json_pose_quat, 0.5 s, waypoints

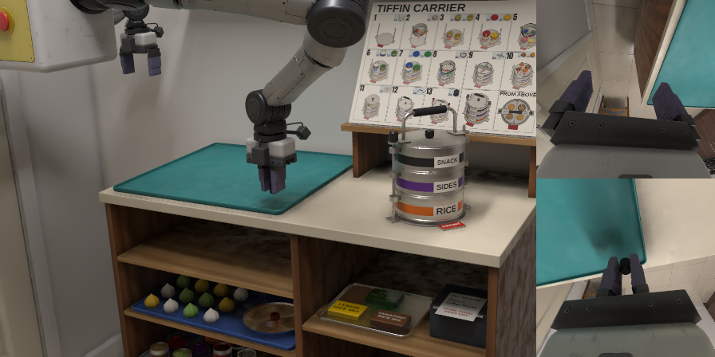R 331 -312 56, 0 0 -100, 2 -100 0, 17. L 559 300 239, 0 0 -100, 0 -100 0, 94. Base. Camera -860 -1215 532, 76 58 -29, 60 -80 -5
{"right": {"position": [0.331, -0.312, 0.056], "rotation": [0.001, 1.000, 0.008, 0.002], "gripper": 0.017}, "left": {"position": [0.559, 0.300, 0.239], "rotation": [0.001, 1.000, 0.000, 0.000], "gripper": 0.094}, "base": [0.000, 0.000, 0.000]}

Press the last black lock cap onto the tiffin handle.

{"right": {"position": [0.428, -0.431, 0.167], "rotation": [0.000, 0.998, -0.056, 0.000], "gripper": 0.000}, "left": {"position": [0.559, 0.300, 0.238]}}
